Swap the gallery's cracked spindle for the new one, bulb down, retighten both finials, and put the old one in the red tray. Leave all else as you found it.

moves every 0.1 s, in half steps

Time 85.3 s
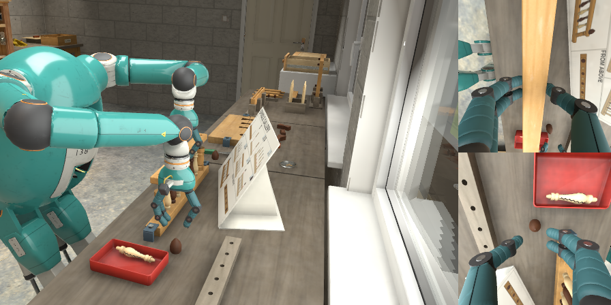C521 R473628463500600500403500523037t500472645i512527646m488527646e411558421 L468613538500600500597500477030t500523645i512476646m488476646e469561613

L500498500
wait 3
L502506502
L504514502
L502514498
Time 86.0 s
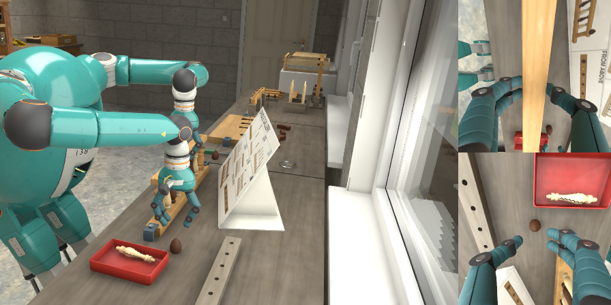C521 R473628463500600500403500523037t500472645i512527646m488527646e411558421 L468614538500600500597500477030t500523645i512476646m488476646e469562614

L500510494
L500506500
L500504504
L498504502
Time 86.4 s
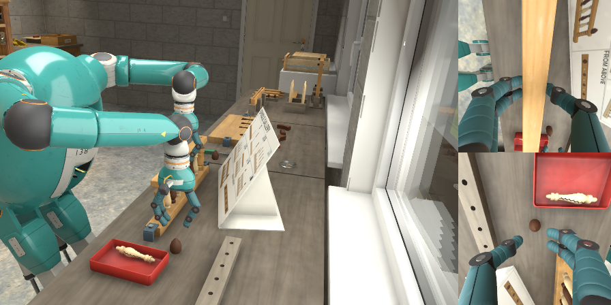C521 R473628463500600500403500523037t500472645i512527646m488527646e411558422 L468615538501600500597499477030t500523645i512476646m488476646e469562614

L498504496
L498506500
L498500504
L496498502
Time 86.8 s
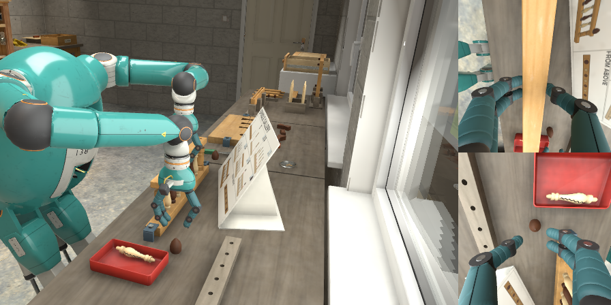C521 R473628463500600500403500523037t500472645i512527646m488527646e411558422 L468616538500600500597500477030t500523645i512476646m488476646e469563614

L498498496
L500500496
L502502500
hold
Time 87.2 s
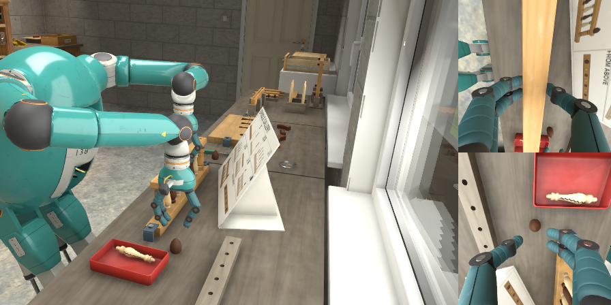C521 R473628463500600500403500523037t500472645i512527646m488527646e411558422 L467616538500600500597500477030t500523645i512476646m488477646e469563613

L502498500
L502498500
hold
hold
L500504500
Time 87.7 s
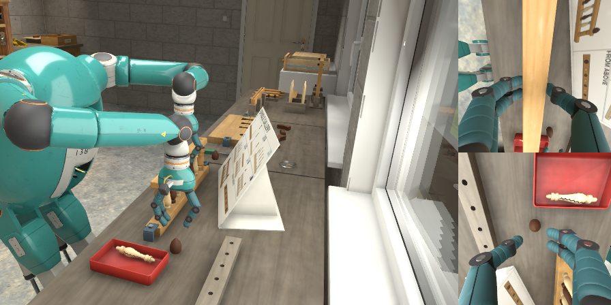C521 R473628463500600500403500523037t500472645i512527646m488527646e411558422 L468617538500600500597500477030t500523645i512476646m488476646e469563613

L500508500
L500510500
L500512500
L500512500
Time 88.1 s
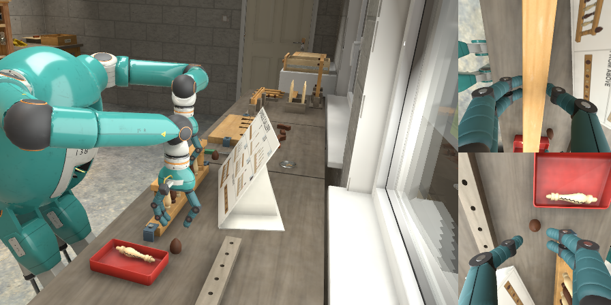C521 R473628463500600500403500523037t500472645i512527646m488527646e411558421 L468619538500600500597500477030t500523645i512476646m488476646e469564613

L500510500
L500508500t500473489m500522492
hold
hold
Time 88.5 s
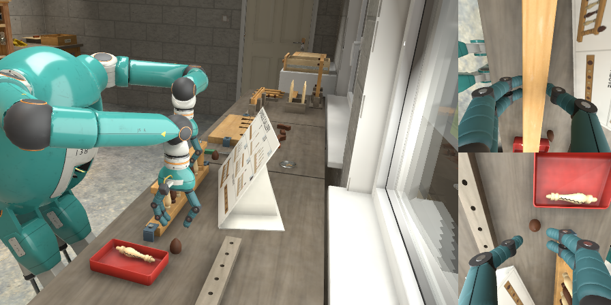C521 R473628463500600500403500523037t500472645i512527646m488527646e411558422 L468620538501600500597499477030t500523645i512476646m488476646e469565613

Lt500478492i500517495m500518494
Lt500491497i500507498m500507498
Lt500501500i500499500m500499500
L500504500t500502500i500498500m500498500
Lt500503500i500497500m500497500
R500500500 L500500500t500504500i500496500m500496500
L500486500i500497500m500497500
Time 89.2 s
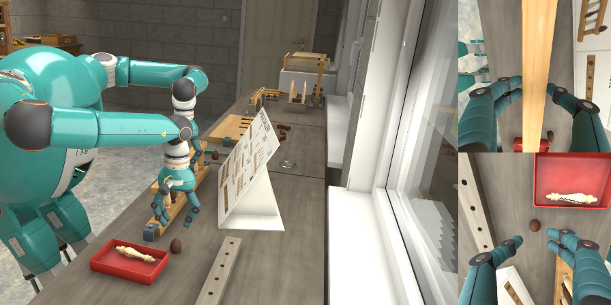C521 R473628463500600500403500523037t500472645i512527646m488527646e411558421 L468621538500600500597500477036t500527645i512473646m488473646e469565613

L500474500t500503500
L500464500t500502500
L500458504
L506444524t500501500
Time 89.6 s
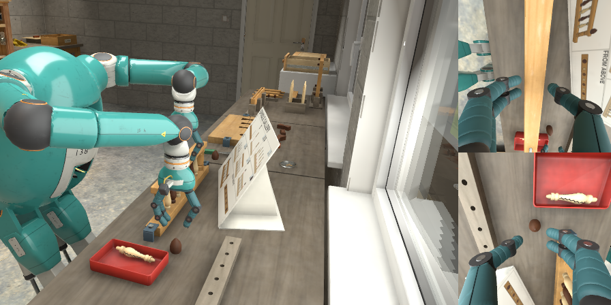C521 R473628463500600500403500523037t500472645i512527646m488527646e411558421 L468615538500600500597500477042t500530645i512471646m488471646e469561614

L512438549
L522458585m500499500
L528484614i500499500
L531496628
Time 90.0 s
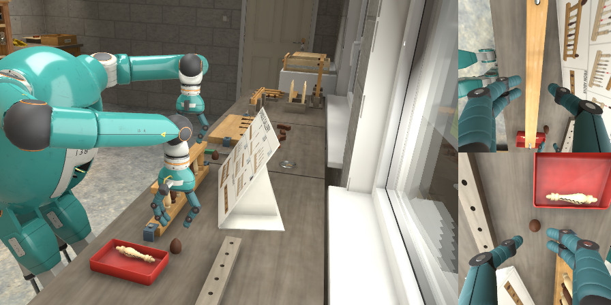C521 R473628463500600500403500523037t500472645i512527646m488527646e411558421 L471605552501600500597499477043t500531645i512471646m488471646e465556630

L531498628
L531498626e437478599
L531498624e430474591
L531498626
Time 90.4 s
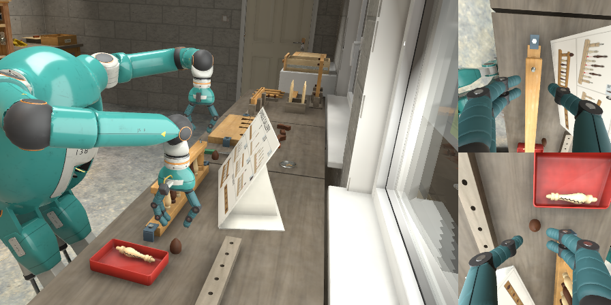C521 R473628463500600500403500523037t500472645i512527646m488527646e411558422 L480604583500600499597500477043t500531645i512470646m488470646e451552653

L531500626
L531498626
L533500626
L533512622502500500500
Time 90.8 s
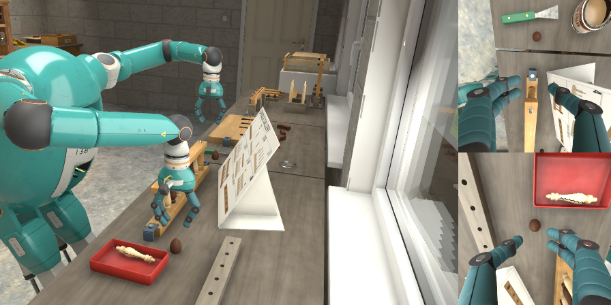C521 R473628463500600500403500523037t500472645i512527646m488527646e411558422 L487604611500600499597500477043t500531645i512470646m488470646e435547667

L530530612
L520562581
L511588545
L505590518
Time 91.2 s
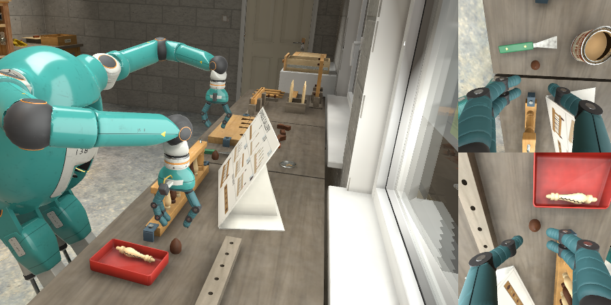C521 R473628463500600500403500523037t500472645i512527646m488527646e411558422 L491614629500600500597500478043t500531645i512470646m488470646e429547671

L502574504
L500554500
L500534500
L500518500
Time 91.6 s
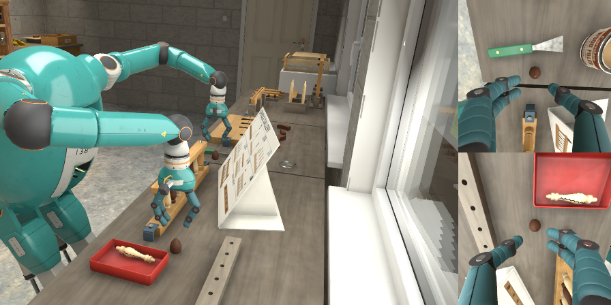C521 R473628463500600500403500523037t500472645i512527646m488527646e411558422 L492629630500600500597500477043t500531645i512470646m488470646e431552671

hold
hold
hold
hold
R502528500 L502528498e508506497
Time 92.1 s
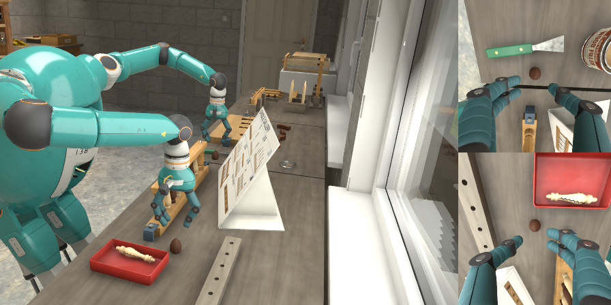C521 R473628463500600500403500523037t500472645i512527646m488527646e411558422 L492630630500600500597500477043t500531645i512470646m488470646e431552671

R502558500 L504556498e514518493
R502570500 L504568500e516524493
R500564500 L502564500e512526495
R498550500 L500550502
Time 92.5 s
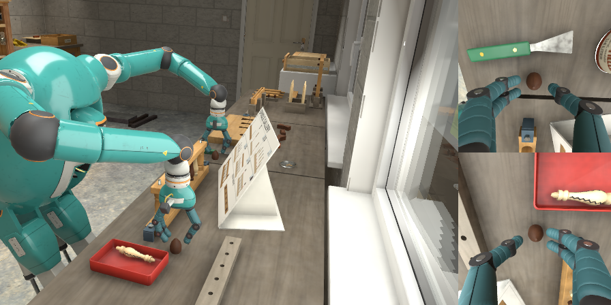C521 R473641463500600500403500523037t500472645i512527646m488527646e413565423 L492643630500600500597500477043t500531645i512470646m488470646e434557669

R500532500 L498532500
R500516500 L500516500
R500506500
hold
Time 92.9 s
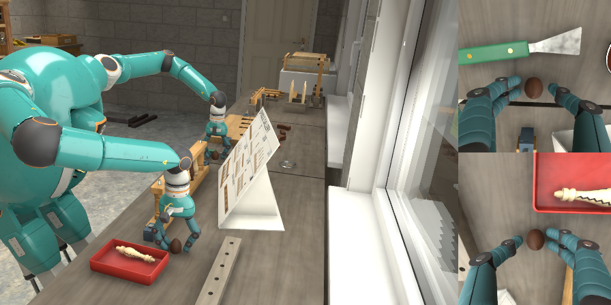C521 R473646463500600500403500523037t500472645i512527646m488527646e413567423 L492648630500600500597500477043t500531645i512470646m488470646e435559669

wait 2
Rt500505500i500495500m500496500 Lt500496500i500504500m500504500
hold
Rt500505500i500495500 Lt500496500
Rt500505500i500495500m500496500 Lt500496500i500504500m500504500
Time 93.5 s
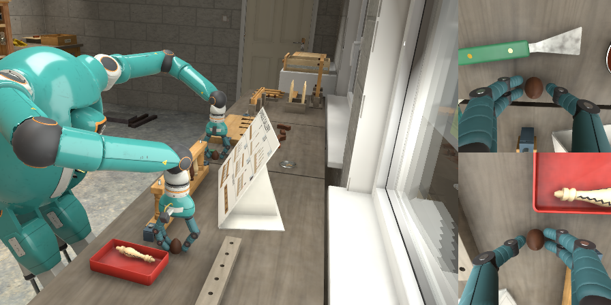C521 R473646463500600500403500523028t500477645i512522646m488524646e413567423 L492648630500600500597500477036t500527645i512474646m488474646e435559669

Rt500505500i500495500m500496500 Lt500496501i500504501m500504501
Rt500505500i500495500 Lt500496500
Rt500499500i500501500m500496501 Lt500495500i500504500m500504500
Rm500496501 Lt500494500i500505500m500505500
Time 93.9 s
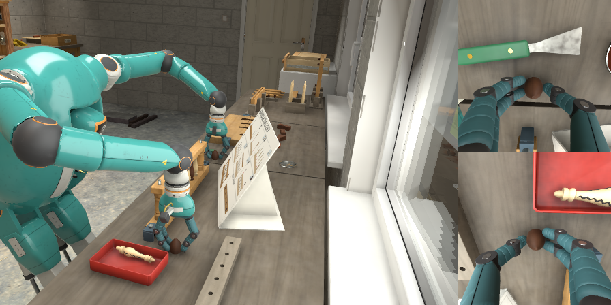C521 R473646463500600500403500523024t500479646i512521647m488520647e413567423 L492648630500600500597500477026t500521645i512478647m488478647e435559669

Ri500500499m500496500 Li500505500m500505500
Rm500494500 Lt500499500i500505500m500505500
Rt500507498i500495499m500496499 Lt500496498i500503499m500503499
R500496500t500511496i500493498m500495497 L500496500t500488495i500508497m500508497
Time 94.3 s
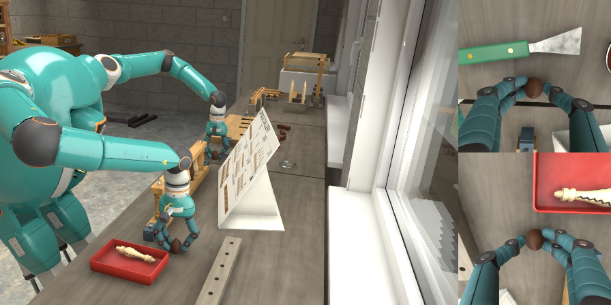C521 R473646463500600500403500523022t500479645i512519646m488517647e413567423 L492648630500600500597500477023t500520646i512481647m488481647e435559669

R500472500m500495497 L500470500t500480492i500512495m500512495
R500444500t500511496i500493498m500493497 L500440500t500480492i500514495m500514495
R500418500t500512496i500491497m500491497 L498412500m500515495
R500400500500496500500t500513496i500490497m500490497 L498394498500496500500i500515495
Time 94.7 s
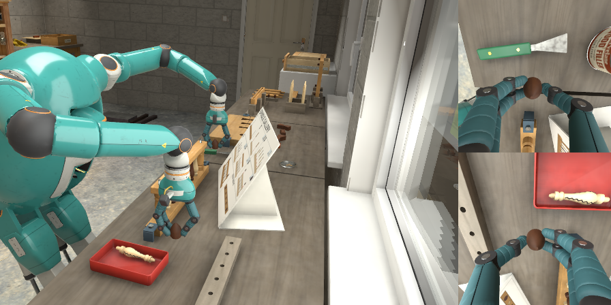C521 R473634463500600500403500523020t500481645i512519646m488517646e412562422 L492636630500600500597500477020t500518645i512481646m488481647e432554670

R500390500500480502500t500512496e494446498 L500386500500480500500
R500390502500462502500e494444500 L500388496500460502500
R493396517500448500500 L494400478498436502500
R481410536500440500500 L487418455498416500500
